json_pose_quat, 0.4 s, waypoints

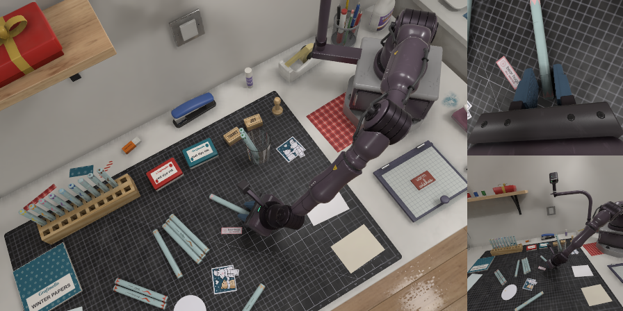R 432 -303 25, -15 -65 -75, -97 22 0, 26. Camera 730 -139 1040, -40 -22 -89, -28 95 -11
{"arm": {"position": [0.432, -0.303, 0.025], "rotation": [0.278, 0.582, -0.731, 0.223], "gripper": 0.026}}

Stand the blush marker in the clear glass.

{"arm": {"position": [0.433, -0.302, 0.026], "rotation": [0.280, 0.581, -0.730, 0.224], "gripper": 0.000}}
